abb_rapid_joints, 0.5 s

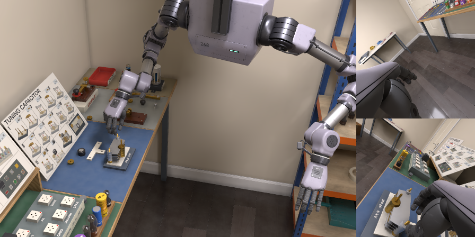R joints -45 32 127 0 -40 33, 283 -362 117, 9 0 -100, 100 -3 9, 29, tips 15 25 125, 22 69 126, 5 69 126, -11 40 66, -27 38 59. L joints -46 62 117 12 -31 51, 328 449 126, 0 0 -100, -100 0 0, 96, tips 15 12 123, 26 -105 124, 5 -106 125, -16 -106 122, -40 -102 103. Torso joints 555. Base. Camera 1492 469 1158, -76 -34 -56, -43 90 4
T_ROB_R: MoveAbsJ [-45.3,32.2,127.4,0.3,-40.2,33.3], vmax, fine, tool0;
T_ROB_R: g_MoveTo 29.3;
T_ROB_R: Set_thumb [14.7,24.7,124.6];
T_ROB_R: Set_index [22.4,69.0,125.6];
T_ROB_R: Set_middle [5.0,69.1,125.7];
T_ROB_R: Set_ring [-11.3,40.0,65.6];
T_ROB_R: Set_little [-27.0,37.6,59.2];
T_ROB_L: MoveAbsJ [-45.7,61.8,117.4,12.4,-31.4,51.0], vmax, fine, tool0;
T_ROB_L: g_MoveTo 96.0;
T_ROB_L: Set_thumb [15.0,12.0,123.1];
T_ROB_L: Set_index [25.9,-105.4,124.4];
T_ROB_L: Set_middle [5.0,-106.2,125.3];
T_ROB_L: Set_ring [-16.1,-106.3,121.7];
T_ROB_L: Set_little [-39.7,-102.0,103.2];
Set_torso [555.2];
Set_base [0.0,0.0,0.0];

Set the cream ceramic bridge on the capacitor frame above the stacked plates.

T_ROB_R: MoveAbsJ [-32.6,20.8,122.2,-13.9,-61.8,55.3], vmax, fine, tool0;
T_ROB_R: g_MoveTo 63.8;
T_ROB_R: Set_thumb [14.7,7.6,124.6];
T_ROB_R: Set_index [24.0,85.4,125.6];
T_ROB_R: Set_middle [5.0,85.7,125.8];
T_ROB_R: Set_ring [-11.4,40.0,65.7];
T_ROB_R: Set_little [-27.3,37.5,59.3];
T_ROB_L: MoveAbsJ [-45.6,61.7,117.4,12.5,-31.5,50.8], vmax, fine, tool0;
